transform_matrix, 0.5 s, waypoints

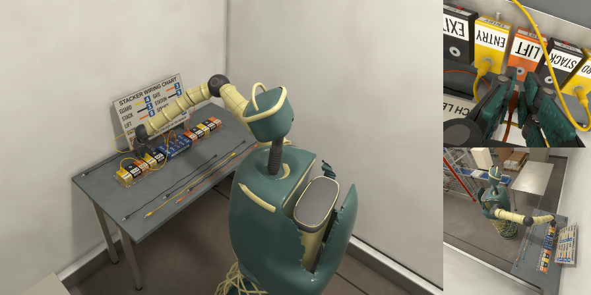R 936 -129 963, 37 -7 -93, 16 99 -1, 14. Base. Camera -262 829 2212, 42 -65 -63, -83 -55 1
matrix: -0.916 0.159 0.369 0.936 0.141 0.987 -0.073 -0.129 -0.376 -0.015 -0.927 0.963; gripper: 0.014
base: 0.000 0.000 0.000

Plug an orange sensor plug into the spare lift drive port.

matrix: -0.917 0.153 0.368 0.937 0.137 0.988 -0.071 -0.125 -0.374 -0.015 -0.927 0.929; gripper: 0.000
